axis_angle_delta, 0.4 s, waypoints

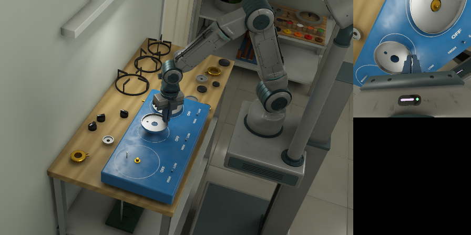R 432 184 125, 0 -1 -100, -71 -71 1, 4. Base. Camera 142 1412 1246, 15 -74 -66, -95 -29 11

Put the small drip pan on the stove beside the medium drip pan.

position: 0.0 0.0 -0.7; rotation: 0.26 -0.65 -0.71 0.7; gripper: 0.0
base: 0.0 0.0 0.0
